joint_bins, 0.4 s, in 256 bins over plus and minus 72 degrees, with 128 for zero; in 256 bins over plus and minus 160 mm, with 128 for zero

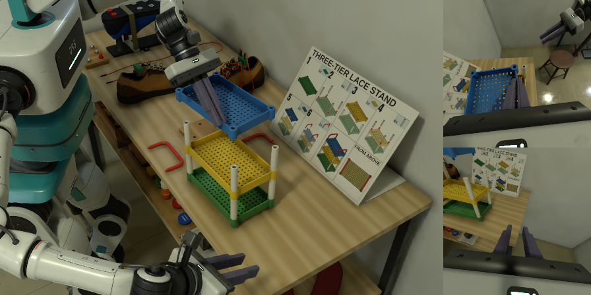R joints 53 73 -59 67 -41 55 -77, 588 -444 162, 61 60 -53, 70 -71 0, 30. L joints 107 15 -95 99 -102 55 45, 516 -116 287, 46 -49 -75, -73 -68 -1, 3. Torso joints 356. Camera 577 -1042 979, -5 77 -64, 100 5 -1

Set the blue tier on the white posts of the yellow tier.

128 128 128 128 128 128 128 60 121 115 127 113 128 123 118 0 128
